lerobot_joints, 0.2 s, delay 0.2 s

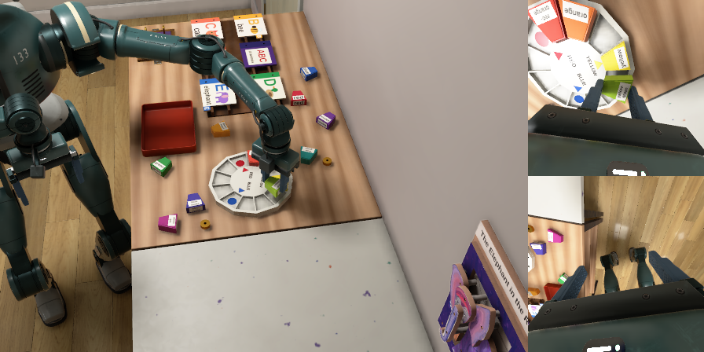R joints 104 14 -84 93 -76 98 -100, 417 2 227, 0 0 -100, 0 -100 0, 110. L joints 77 57 -75 58 -98 90 -68, 530 495 64, -1 0 -100, 93 36 -1, 44. Torso joints 319. Base. Camera 1372 -55 1173, -58 36 -73, 53 85 0
{"right_j1.pos": 103.7, "right_j2.pos": 14.3, "right_j3.pos": -84.5, "right_j4.pos": 92.7, "right_j5.pos": -76.2, "right_j6.pos": 98.1, "right_j7.pos": -99.9, "right_grip.pos": 100, "left_j1.pos": 77.0, "left_j2.pos": 56.7, "left_j3.pos": -75.0, "left_j4.pos": 58.1, "left_j5.pos": -98.1, "left_j6.pos": 90.4, "left_j7.pos": -68.4, "left_grip.pos": 40, "t1.pos": 319.1, "forward.pos": 0.0, "left.pos": 0.0, "turn_left.pos": 0.0}

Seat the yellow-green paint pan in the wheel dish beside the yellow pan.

{"right_j1.pos": 103.7, "right_j2.pos": 14.3, "right_j3.pos": -84.5, "right_j4.pos": 92.7, "right_j5.pos": -76.2, "right_j6.pos": 98.1, "right_j7.pos": -99.9, "right_grip.pos": 100, "left_j1.pos": 75.3, "left_j2.pos": 57.1, "left_j3.pos": -75.1, "left_j4.pos": 58.5, "left_j5.pos": -98.1, "left_j6.pos": 88.2, "left_j7.pos": -68.3, "left_grip.pos": 37, "t1.pos": 319.1, "forward.pos": 0.0, "left.pos": 0.0, "turn_left.pos": 0.0}
